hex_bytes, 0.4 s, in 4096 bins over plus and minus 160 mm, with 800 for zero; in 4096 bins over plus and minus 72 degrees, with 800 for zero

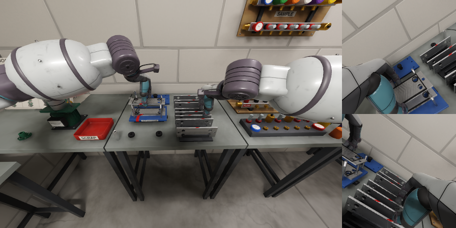R 156 312 440, -1 99 17, -2 -17 99, 26, tips 21 35 153, 30 81 155, 5 81 154. L -124 292 503, 1 100 1, 1 1 -100, 53, tips 22 -20 153, 30 -93 155, 6 -93 155. Base. Head -1 37. Camera 1230, 0 61 79, 100 0 0

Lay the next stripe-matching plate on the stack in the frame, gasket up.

7F37E78A88017F27FDDE48028428008007AC80180A7BB8018037F08A080180F800AE4800800800800800800800800800800800800800800
